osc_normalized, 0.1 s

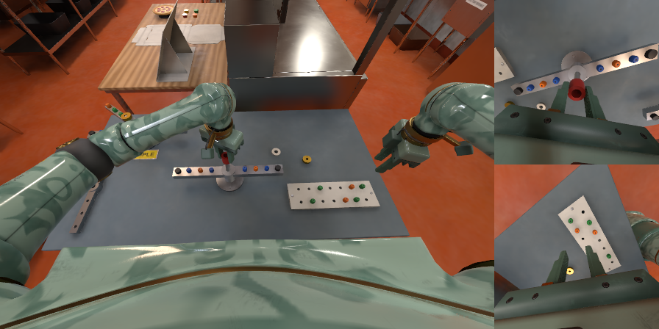R 352 -401 189, 0 -1 -100, -94 34 0, 34. L 405 57 161, -1 -1 -100, 49 87 -1, 29. Base. Camera 102 -2 617, 51 -1 -86, -3 -100 0

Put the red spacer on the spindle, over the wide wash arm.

[0.000, 0.000, 0.000, 0.000, 0.000, 0.000, 0.39, 0.002, 0.000, -0.001, 0.000, 0.000, 0.000, 0.66, 0.000, 0.000, 0.000]
